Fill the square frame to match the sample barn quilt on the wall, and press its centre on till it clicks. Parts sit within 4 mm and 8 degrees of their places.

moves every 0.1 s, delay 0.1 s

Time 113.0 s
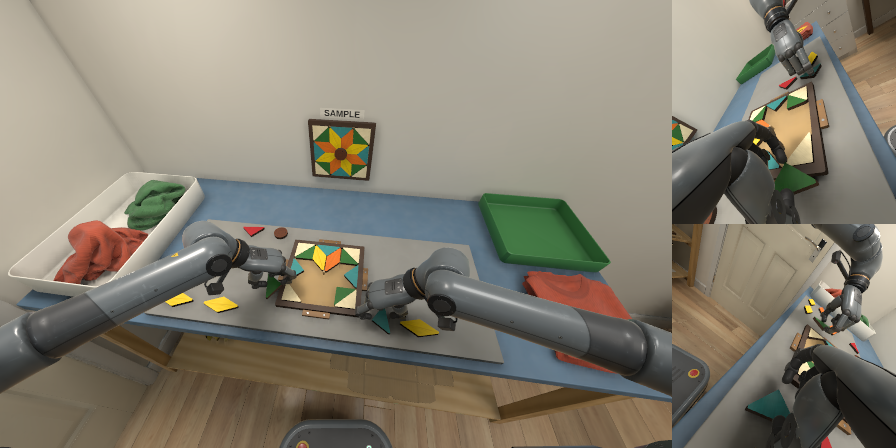C546 R528647313500600500401500515025t517517608i527575609m506544575r487540567e618579257 L463644332499600499407499463019t516479608i526431609m506456568r487460559e382583259

L531504503502472500500t502493497m500500497r500499499e525540492
L523504502501479499500
L514505501501487500500
L506504500501494500500m500499499r500499499
hold
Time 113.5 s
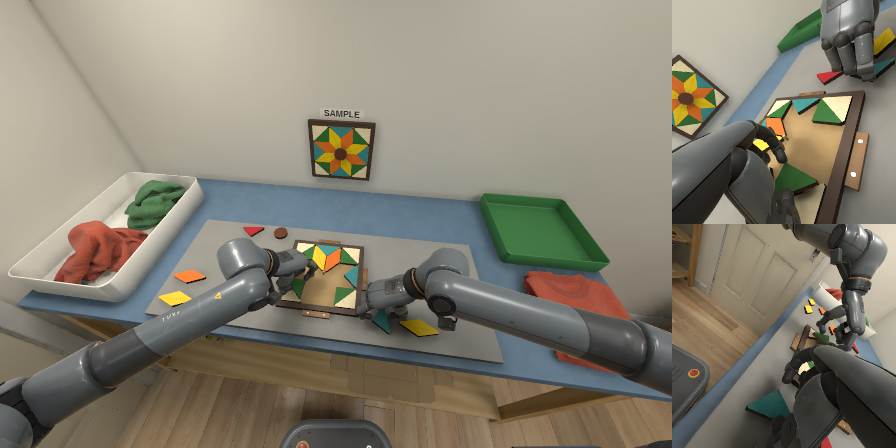C546 R528647313500600500401500515025t517517608i527575609m506544575r487540567e618579257 L477645333500600500431500427019t517478608i526431610m506456564r487459558e392599257

L500500500500500500500
hold
R500500500
R500501500 L500502500500499500500
R499504499 L500503500500498500500
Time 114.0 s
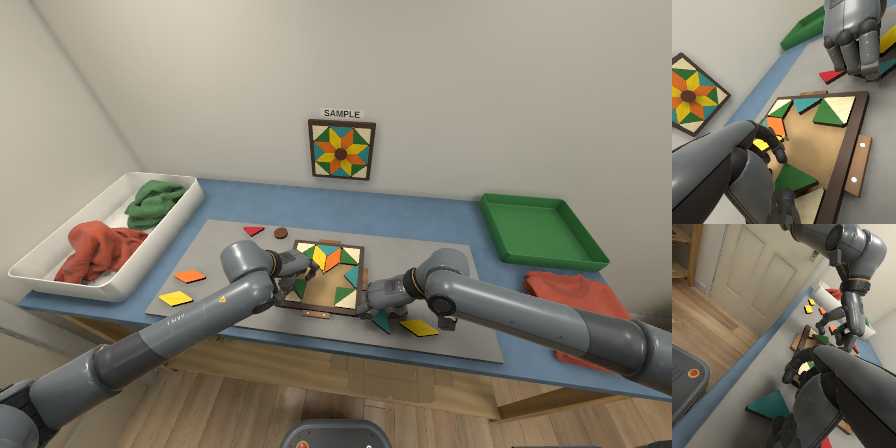C546 R528647313500600500401500515025t517517608i527575609m506544575r487540567e618579256 L477646333500600500433500426019t517478608i526431610m506455563r487458557e393600256

R499506499 L500504500
R500507500 L500504500
R500506500 L500504500
R500504500 L500504500
L499503499
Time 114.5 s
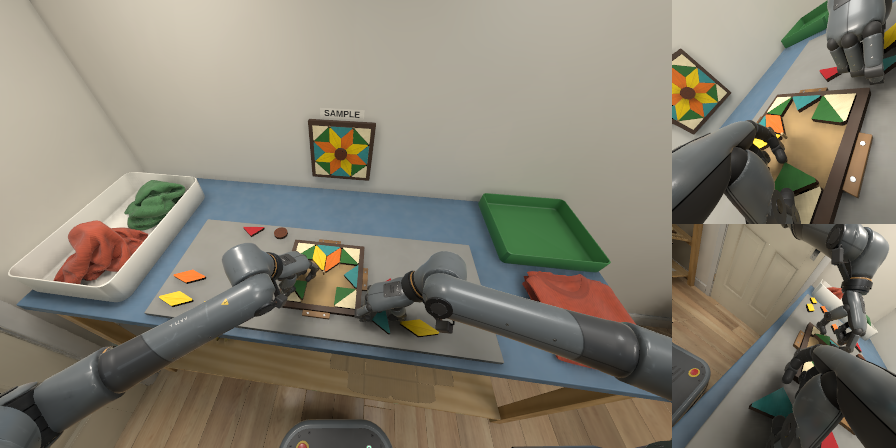C546 R528650313500600500401500515025t517517608i527575609m506544575r487540567e618580256 L477648333500600500434500425019t517478608i526431610m506455563r487458557e394601256

hold
L499500499
hold
hold
hold
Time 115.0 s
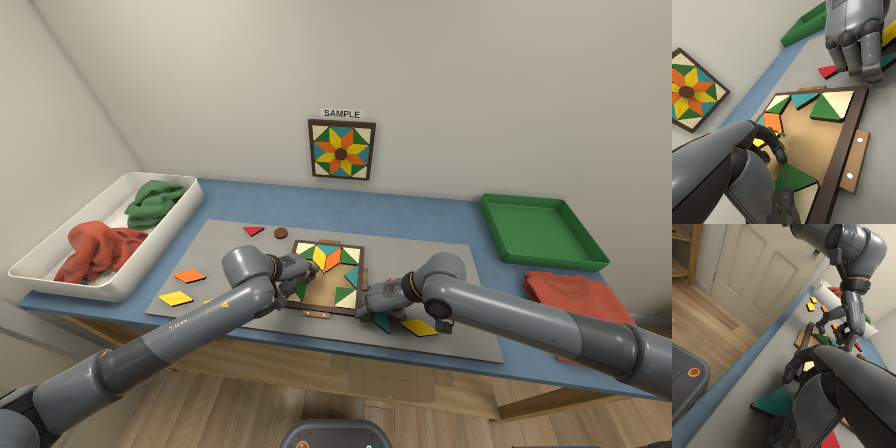C546 R528651313500600500401500515025t517517608i527575609m506544575r487540567e617581256 L477649333500600500434500425019t517478608i526431610m506455563r487458557e394601255

Rt500506500i500495500 Lt501497499i500504498
Rt500511500i499490500 Lt500500501i500501500
Rt500502499i500498499m500500499 Lt500501500i500499500
Rt500503499i500498499m500500497r500500497 Lt500502500i500498500
Rt501505498i500496498 Lt500503499i500497500
Rm500500497r500500497 Lt500504500i500494500m500501505r500501504
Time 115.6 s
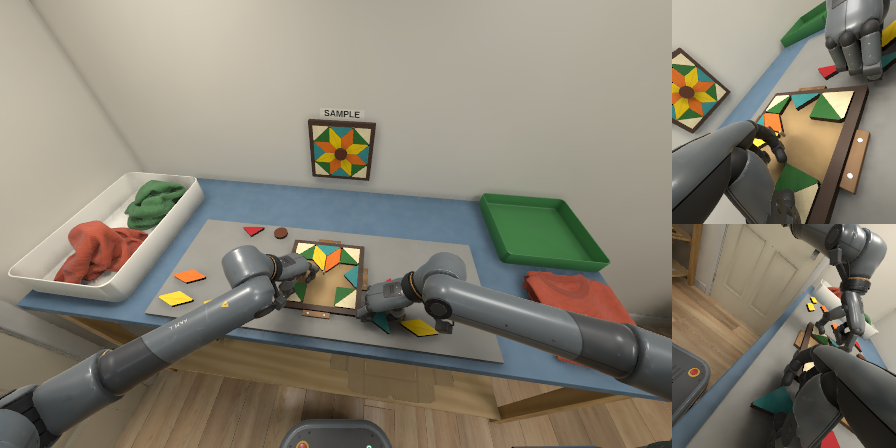C546 R528651313500600500401500515019t517522608i526571608m506544573r487540565e618581256 L477649333500600500434500425021t517480608i526430610m506455563r487458557e394601255

Rt501506499i500495499m500500497r500500497 Lt500502500i500496500m500502507r500502506
Rt501506498i500494498m500500497r500500497 Lm500501508r500502508
Rm500500497r500500497 Li500500499m500500506
Rm500500497r500500497 Li500500499m500500505r500500504
R500498500 L500497500m500500503
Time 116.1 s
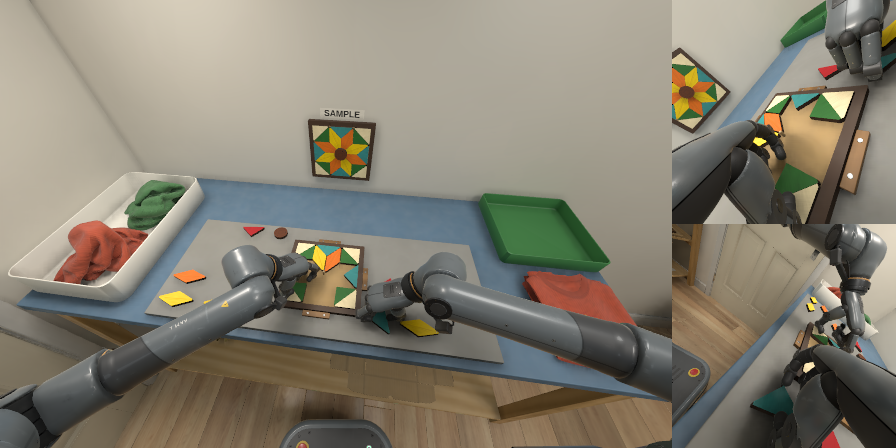C546 R528650313500600500401500515018t517522608i526570608m506544569r487540561e618581256 L477649333500600500434500425025t517482608i526425609m506456572r487460565e394601255

R500494500m500500497r500501497 L500493500
R498488501500502501500 L496490501500502501500
R495482502500507500500m500500497 L489489501500507501500
R489483503500515499500m500501498r500501499 L477490502499517500500
R482489506500524500500 L463493504499527500500
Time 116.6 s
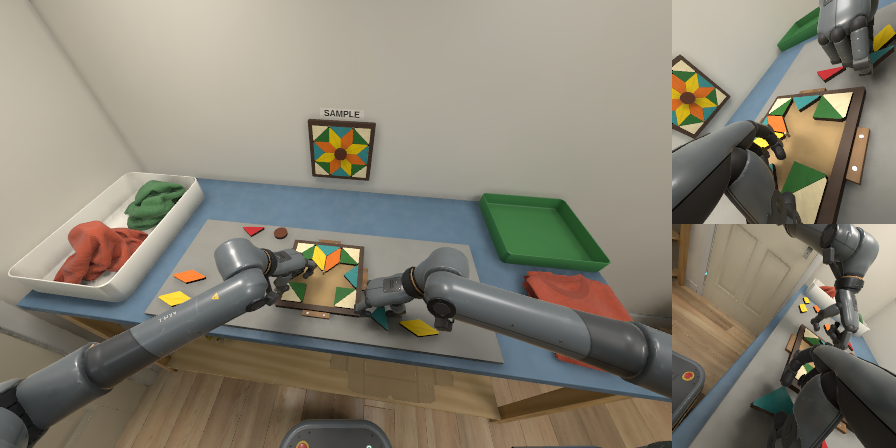C546 R525644314500600500404500527018t517522608i526570608m506544564r487541557e618580256 L472644334499600500425499434025t517482608i527425609m506456575r487460566e388594257

R477494508500530500500 L453496506499534500500
R475497508500533500500 L448497507499536499500
R475499508501535500500 L447497507499537499500
R475499509501536499500 L446498507499539499500
R474499509501536499500 L446498507499540499500
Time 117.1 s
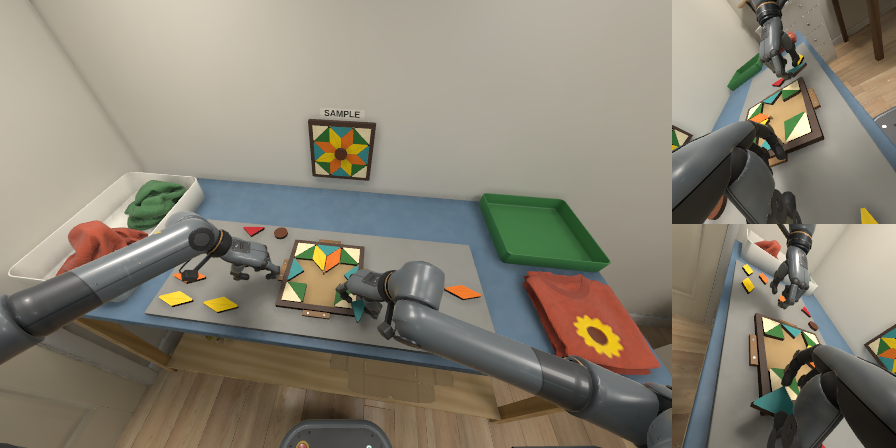C546 R514642318499600499433500574019t517522608i526570608m506545564r487542557e608598252 L446643337498600501401499489025t517482608i527425609m506456575r487460566e380576262

R473500509501536499500 L446499506499539499500
R473500508501536499500 L445499506499539499500
R473500508501536499500 L445500507499540500500
R474501508501535499500e442518509 L446503507499539501500
R475504508500534499500e445511510 L449509506499536501500
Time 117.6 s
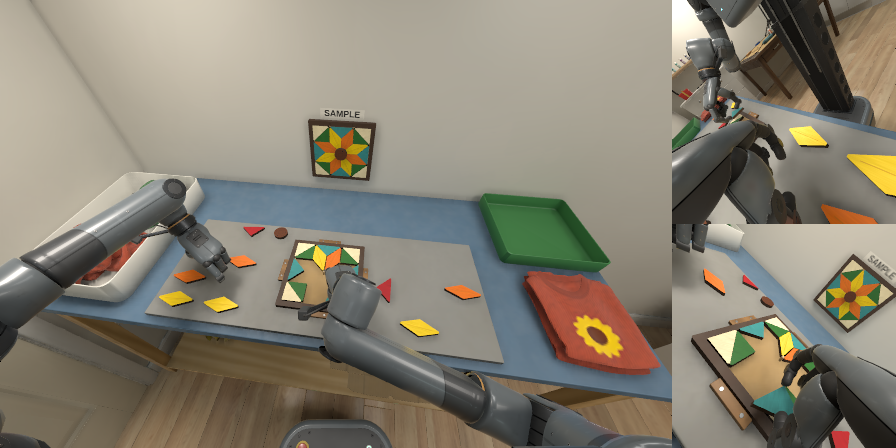C546 R500642323499600500495500600019t517522608i526570608m506545564r487542557e579617252 L416643342501600502420500560025t517482608i527425609m506456575r487460566e385575273

R478507507500528500500 L458512505499531501500
R485507504501519500500 L471512503499522501500
R492505501501511499500 L483509501499513502500
R497502500
L499501499
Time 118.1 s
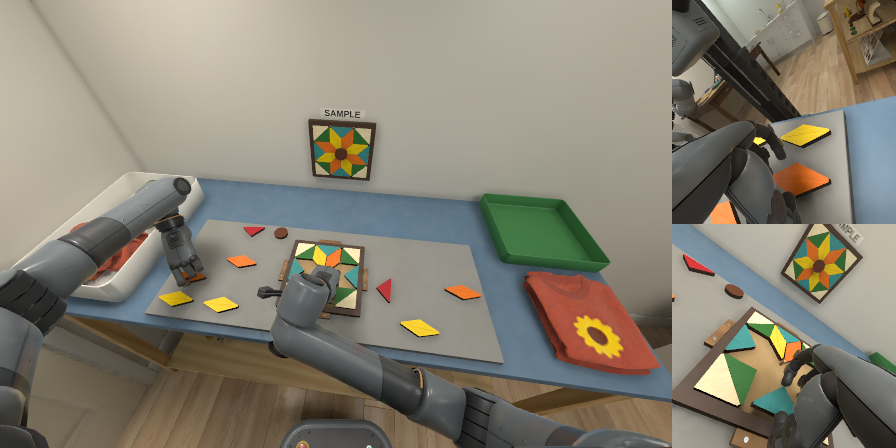C546 R492645326500600500534500594019t517522608i526570608m506545564r487542557e558621256 L399648344501600500451500587025t517482608i527425609m506456575r487460566e393575284

hold
L500501500500500500500
hold
L500500500
R500501500 L500501499
R500503500 L499503499
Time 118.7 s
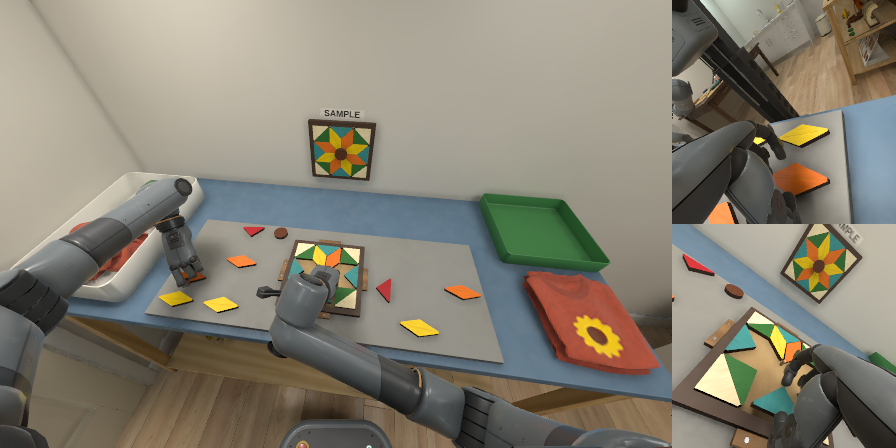C546 R492646326500600500534500594019t517522608i526570608m506545564r487542557e557621256 L399648344500600500452500588025t517482608i527425609m506456575r487460566e393576284

R500504499 L499506499
R500505499 L500508500
R500505500 L501507500
R500506500 L500504500
R500505500 L500503499
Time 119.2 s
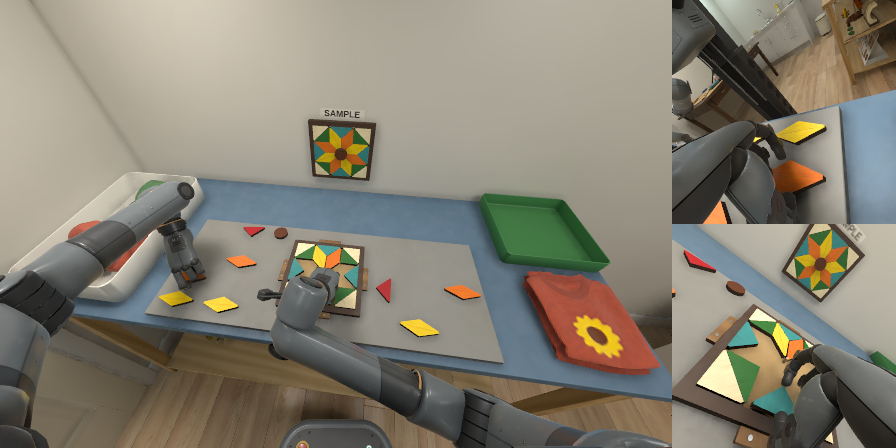C546 R491648326500600500534500594019t517522608i526570608m506545564r487542557e557621255 L399652344500600500452500588025t517482608i527425609m506456575r487460566e394577284

R500502499
L500500500
R500500499
hold
hold
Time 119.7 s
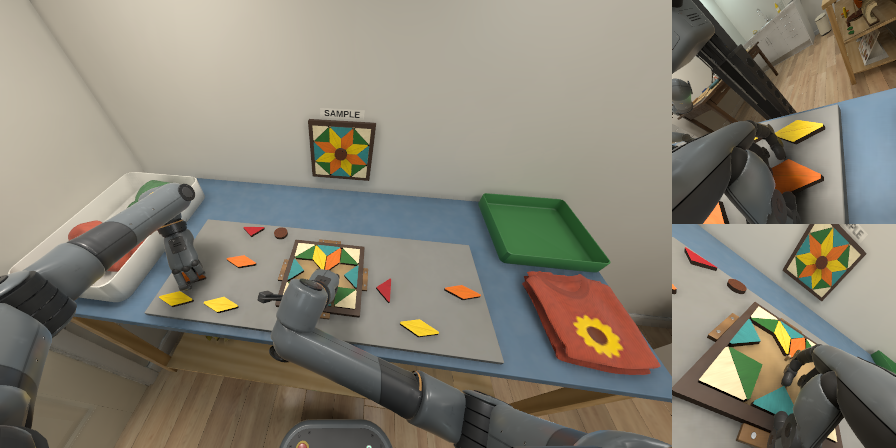C546 R491649325500600500534500594019t517522608i526570608m506545564r487542557e557621255 L399652344500600500452500588025t517482608i527425609m506456575r487460566e394577284

Rt501505499i500495499r500501500 Lt501497499i500502500
Rt500502500i500498500 Lt500494499i499508500
Rt500499500i500501500r500499500 Li499510500
Rt500498500r500499500 Lt500497500i499505500
Rt500497500i500503500 Lt501500500i500501499
Rt500496500i500504500m500499504r500499503 Lt501497499i500502498m500500498r500500499
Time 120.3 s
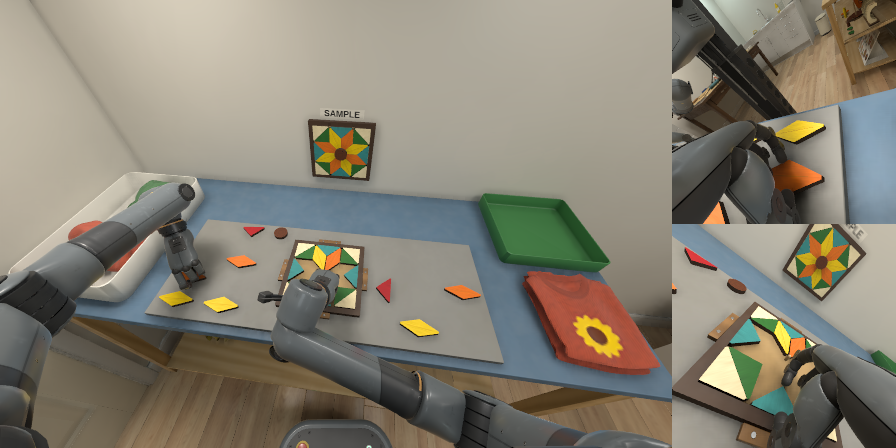C546 R491649325500600500534500594020t517521608i526571609m506545564r487542557e557621255 L399652344500600500452500588020t517479608i526430610m506456575r487460566e394577285

Rm500500506r500499505 Lm500500497r500500497
Rm500500506r500498506 Lt501496499i500504499
Rm500500506r500499506 Lt501496499i500505499m500500497r500500497
R500496500m500499505r500500505 L500496499t501495499i500506499m500500497r500500497
R501491500 L501492500i500506498m500500497
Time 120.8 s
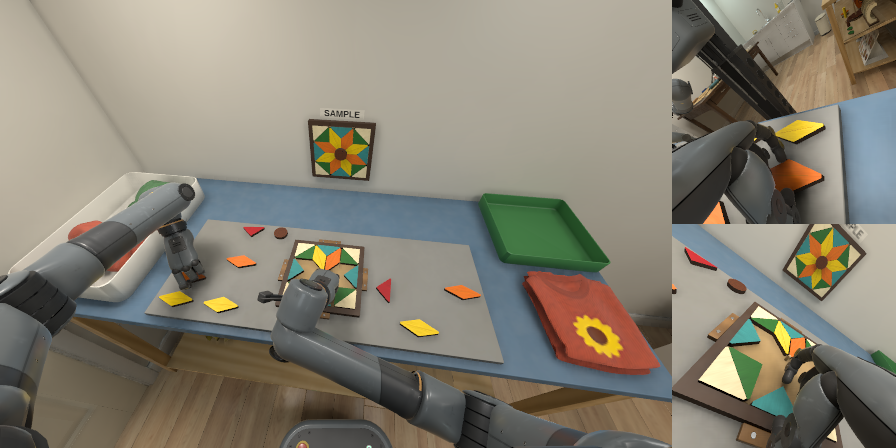C546 R491649325500600500534500594025t517518608i527575609m506544572r487540564e557621255 L399652344500600500452500588019t517479608i526430609m506456571r487460563e394577284

R503482498500498501500m500500502 L507485501500501500500t500493498i499507497m500500497r500500497
R507475495500495501500r500500501 L516481502500503500500e494487501
R514478490499492500500 L531484503500505500500m500500497r500499497e498488505
R520486486499488500500 L546489504500507500500e505494510
R524494484500486500500 L555495505500508500500t501493498m500500497r500499498e511496514
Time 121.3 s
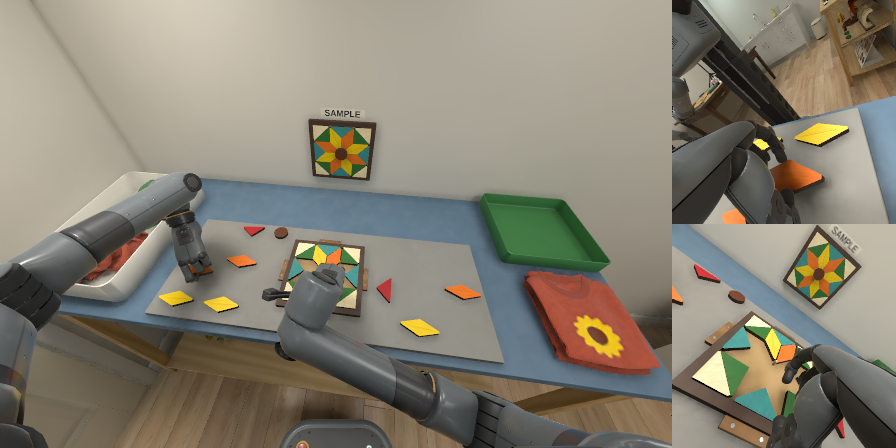C546 R496639322499600500525500597025t517518608i527575609m506544575r487540567e561621254 L409644345500600500457500590019t517479608i526430609m506456567r487459559e393573285

R525499483500485500500 L558498506500509500500e517500518
R524501483500485500500 L558500506500509500500e522505519
R522501484500486500500 L558500506500509500500m500499499r500499499
R516500488499490500500 L558500506500509500500e529504520
R510499493499494500500 L559500505500509499500e531497523
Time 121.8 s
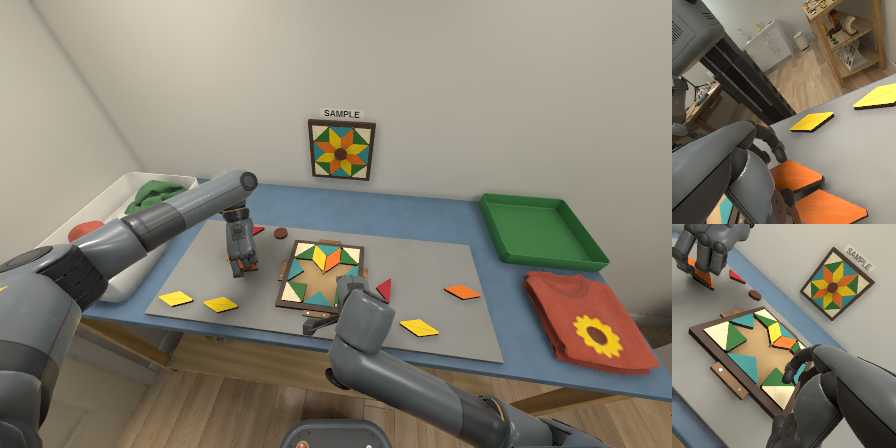C546 R508638313500600500497500600025t517518608i527575609m506544575r487540567e581618245 L441644347499600500473500596019t517479608i526430609m506456564r487458557e403574294

R505500497500497500500 L558500506500509499500e535498522
L557500506500509500500e540502519
L556502505500508500500e544503516
L552503505501508500500e545502513
L539504503501506500500e535501508
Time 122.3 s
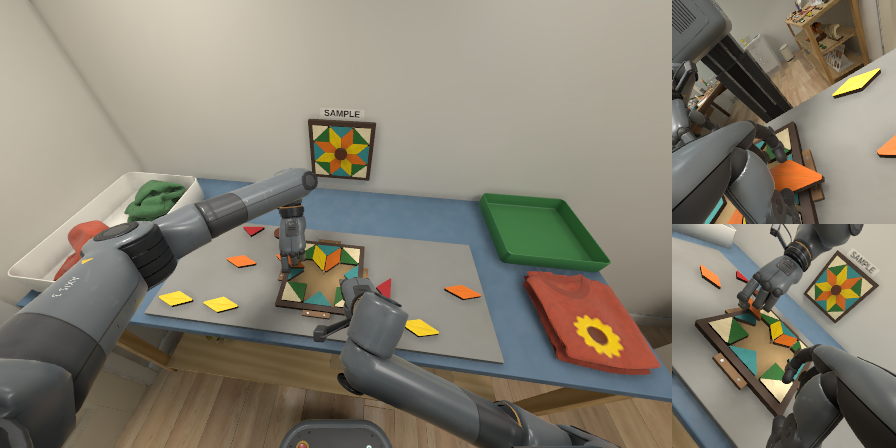C546 R510638312500600500493500600025t517518608i527575609m506544575r487540567e586616242 L473644350500600499489500599020t517479608i526430609m506455564r486458557e424574305

L524503502500504499500
L511501501
hold
hold
hold
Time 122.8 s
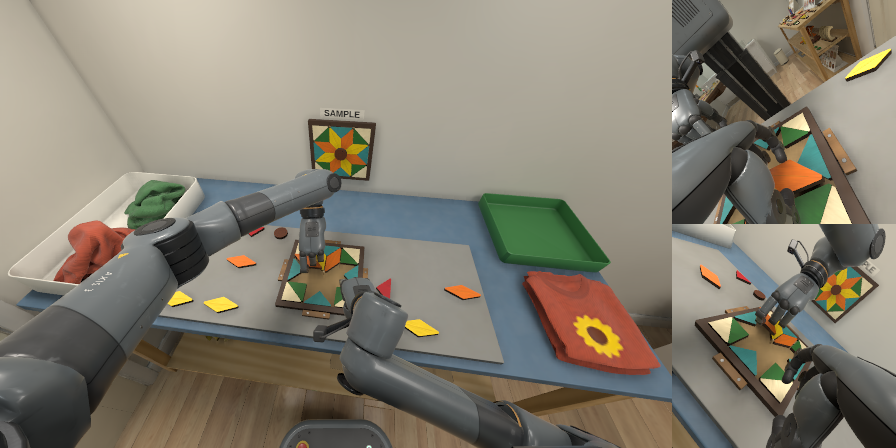C546 R510638312500600500493500600025t517518608i527575609m506544575r487540567e586616242 L483645350500600500495500600020t517479608i526430609m506455564r486458557e436575307

R493506500 L500504499
R482512502 L501507498
R467511504e475508517 L500507499
R454506506e463508524 L499505500
R447502507e454507525 L500505500
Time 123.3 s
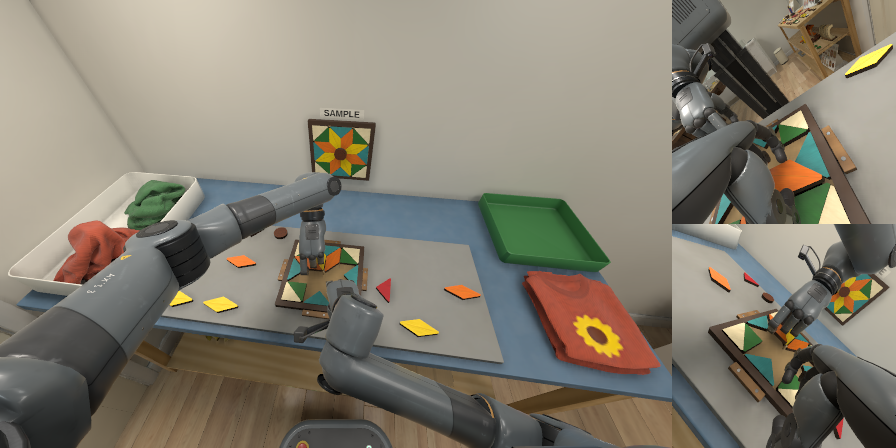C546 R499642313500600500493500600025t517518608i527575609m506544575r487540567e579618246 L482648350500600500495500600020t517479608i526430609m506455564r486458557e436575307

R444500507e451504524 L500504500
R443499507e450500522 L500502500
R442499507501499500500e450495520
R442499507e451491519 L500500500
R442500506e457483529
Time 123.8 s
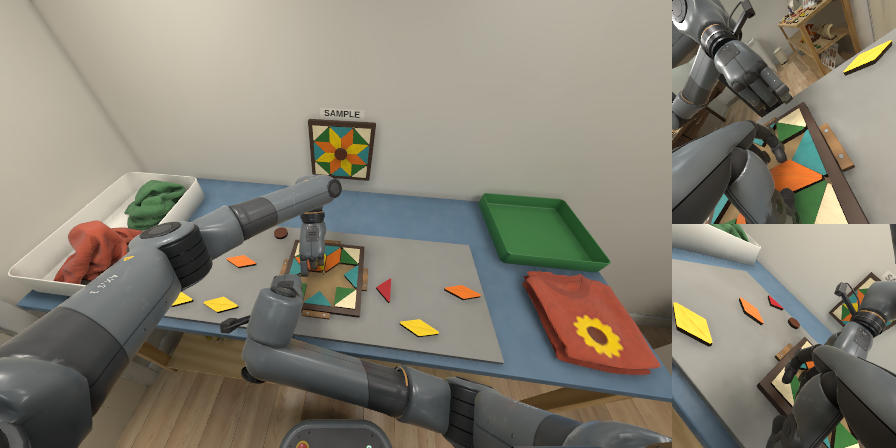C546 R468642318500600500493500600025t517518608i527575609m506544575r487540567e553619260 L483649350500600500495500600020t517479608i526430609m506455564r486458557e437576306

R445500506e463474539
R463500505e476479529
R486500503500500501500e491491512
hold
hold
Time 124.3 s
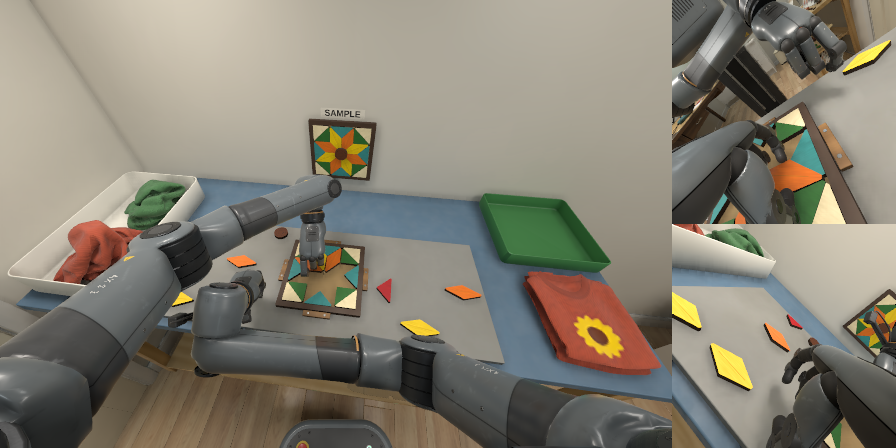C546 R448642320500600500493500600025t517518608i527575609m506544575r487540567e536610273 L483649350500600500495500600020t517479608i526430609m506455564r486458557e438576306

hold
hold
hold
L500500500t501497499i500504499
Lt499500500i500501500
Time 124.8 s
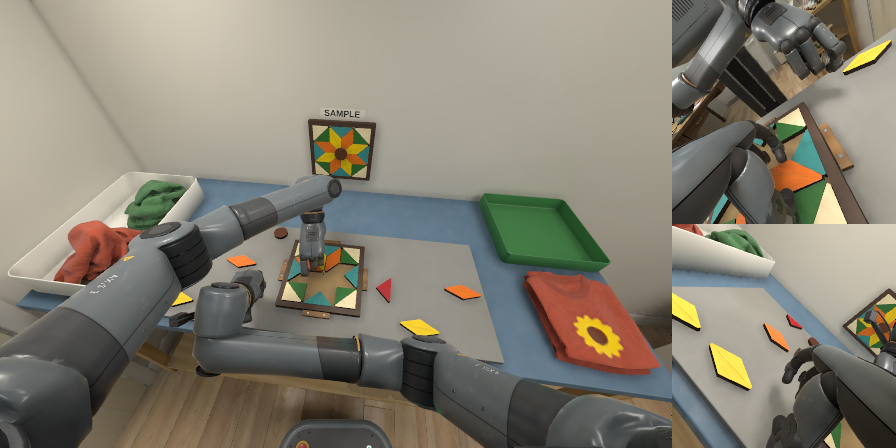C546 R448642321500600500493500600025t517518608i527575609m506544575r487540567e537610273 L483649350500600500495500600020t517479608i526430609m506455564r486458557e437576306

Lt500501500i500499500
Lt500502500i500498500
Lt500503500i500497500
Lt500503500i500495500m500501505r500501504
Lm500500506r500502506
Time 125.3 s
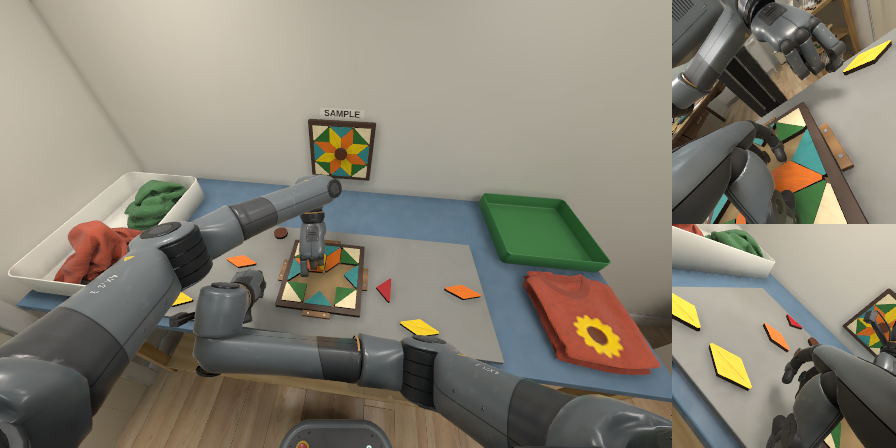C546 R448642321500600500493500600025t517518608i527575609m506544575r487540567e537610274 L483649350500600500495500600023t516481608i526428609m506455564r486458557e437576306

Lt501501500m500500506r500502507
Re502496508 Lm500500506r500501506
Re506488521 Lm500500505r500500504
R501501500e508482529
R501501500e508478530 Lm500500502r500500501
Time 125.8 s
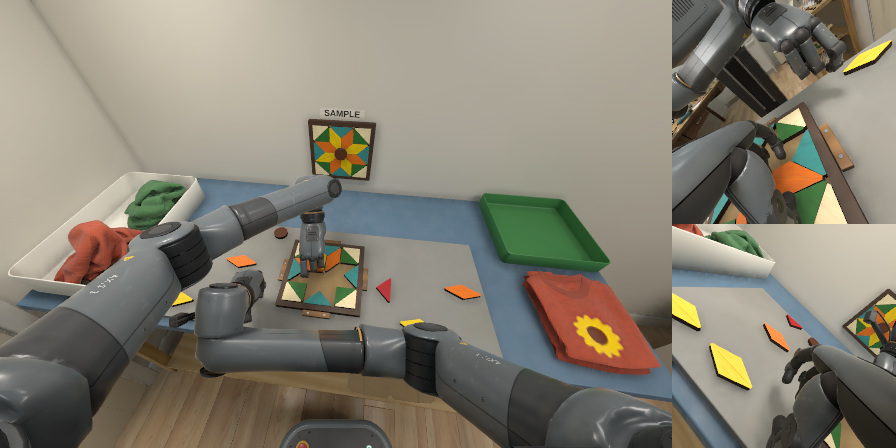C546 R448642321500600500493500600025t517518608i527575609m506544575r487540567e539606281 L483649350500600500495500600026t517483608i527425609m506456574r487460566e437576306

R501501500e506475530 Lr500500501
Re504472529
R501500500e502470527
Re499468525
R501500500499500499500e497467522
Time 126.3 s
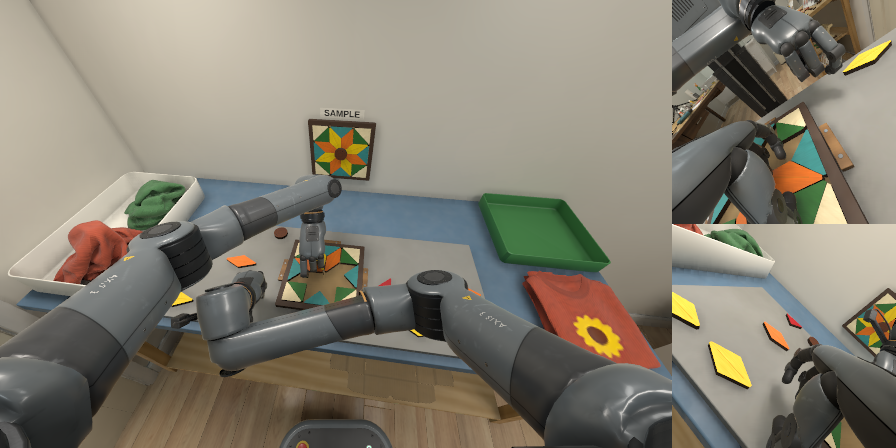C546 R448642320499600500493500600025t517518608i527575609m506544575r487540567e541594294 L483649350500600500495500600026t517483608i527425609m506456574r487460567e437576306

R500500501e495465520 L500499500
R493500501500500500500e488472513 L500496500
R486500502e483486503 L499491500500499501500
R488500501 L492483498
L482477495501498500500e469487499
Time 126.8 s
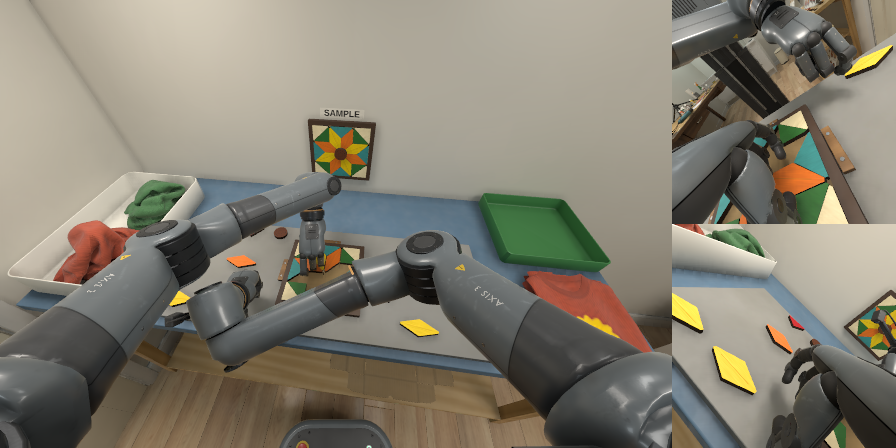C546 R444643321500600500493500600025t517518608i527575609m506544575r487540567e537579302 L482646350499600500494500600026t517483608i527425609m506456574r487460567e436575307

R499500500 L465481491501495500500e454483495
L449487488500493500500e447487487
L439494485499492499500e445492479
L435498484499492499500e448492474
L434500483499491500500e454492472
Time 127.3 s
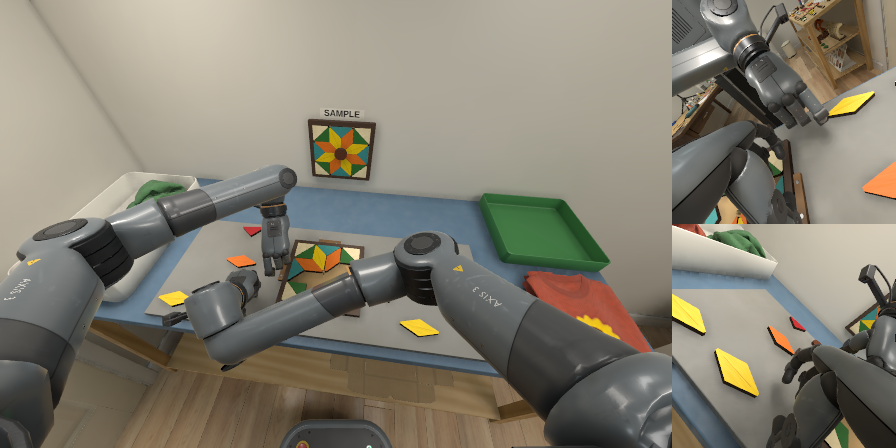C546 R444643321500600500493500600025t517518608i527575609m506544575r487540567e536579302 L457639344500600501483499598026t517483608i527425609m506456575r487460567e412569301

L432500482499492501500e458490469
L429502479499493501500e461489467
Rm500501502 L429503477499494499500i501492500e464488465
R500500500500500500500 L502500501500501499500t500497499i501494500
Ri500503501
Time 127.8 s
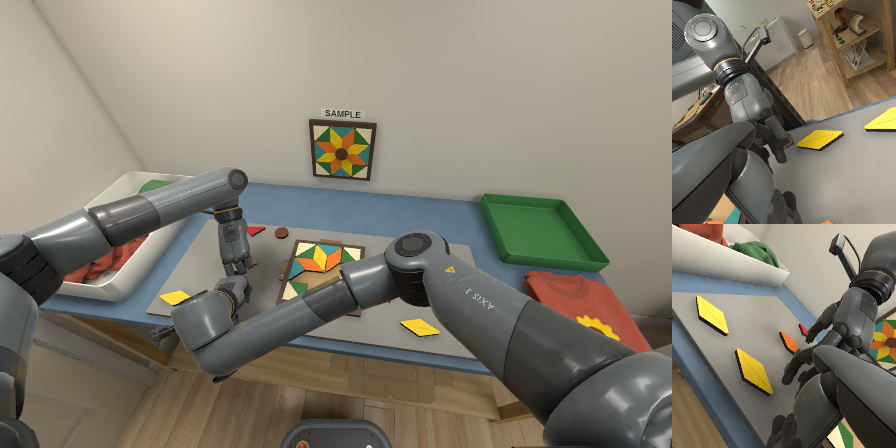C546 R440642317503600503484498599024t517518608i526573609m506543574r487540567e533578301 L437638341499600500467500594023t517482608i526431608m506456575r487460567e396565291

Rm500501501
Lt500499500
Ri500500499m500501501 L501501498
Ri500499499 L501501498t500503500i501495500
R497500504e496497500 L494503497501500501500i501494500
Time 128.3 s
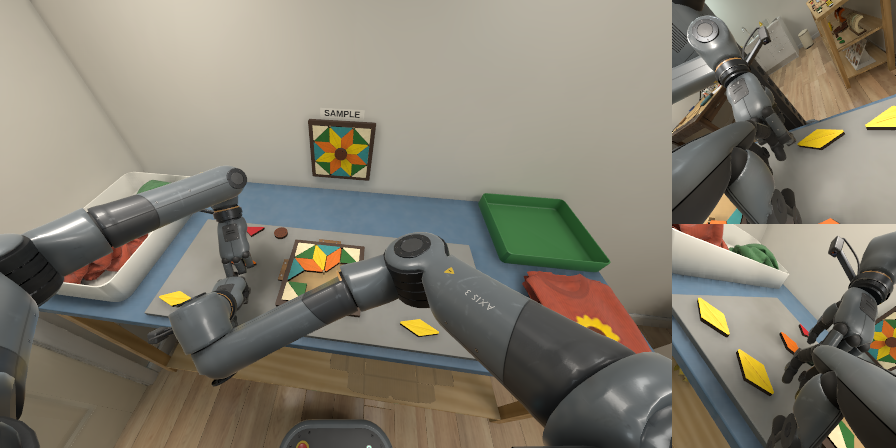C546 R439642316501600502485498599025t517518608i527575609m506544575r487540567e532579301 L437638341501600500468500595022t517480607i526427609m506456575r487460567e395565291

R493501507499503500500e491494499 L485504495t500502500
R494500508e492493500 L468505489500498500500i501494501
R499500508e499497501 L450505483500496500500
Re505498503 L433505480500496501500
R501500500500500500500i500503501 L502500500500501500500t500501500
